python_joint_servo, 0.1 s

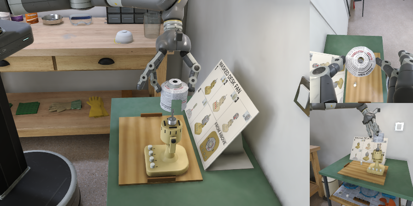R joints -33 85 -93 53 36 87 116, 842 -65 342, 20 -53 -82, -93 -36 0, 82, tips 0 -56 176, 30 109 169, 0 50 178, -30 109 169. Torso joints 869. Camera 1005 -856 797, -23 81 -55, 96 29 3
arm.servo_j([-0.578, 1.483, -1.626, 0.921, 0.628, 1.518, 2.029])
arm.gripper.move(0.082)
arm.move_thumb(0.000, -0.056, 0.176)
arm.move_index(0.030, 0.109, 0.169)
arm.move_middle(0.000, 0.050, 0.178)
arm.move_ring(-0.030, 0.109, 0.169)
torso.move(0.869)

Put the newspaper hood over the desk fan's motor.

arm.servo_j([-0.551, 1.495, -1.631, 0.871, 0.610, 1.554, 2.074])
arm.gripper.move(0.067)
arm.move_thumb(0.000, -0.053, 0.176)
arm.move_middle(0.000, 0.045, 0.178)
arm.move_ring(-0.030, 0.108, 0.169)
